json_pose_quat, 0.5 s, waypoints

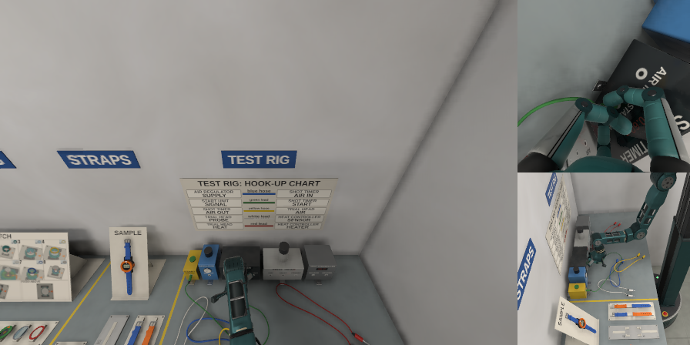R 501 85 830, 53 -2 -85, 85 -4 53, 19, tips 0 29 105, 7 4 130, -14 8 134. Base. Head 0 33. Camera 115 1 1668, 84 0 -54, 0 -100 0
{"arm": {"position": [0.501, 0.085, 0.830], "rotation": [0.198, 0.696, 0.663, 0.192], "gripper": 0.019, "thumb": [0.000, 0.029, 0.105], "index": [0.007, 0.004, 0.130], "middle": [-0.014, 0.008, 0.134]}, "base": [0.000, 0.000, 0.000], "head": [-0.001, 0.579]}

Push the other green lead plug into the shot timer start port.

{"arm": {"position": [0.506, 0.083, 0.834], "rotation": [0.202, 0.694, 0.662, 0.198], "gripper": 0.004, "thumb": [0.000, 0.029, 0.104], "index": [-0.005, -0.003, 0.119], "middle": [0.000, 0.000, 0.125]}}
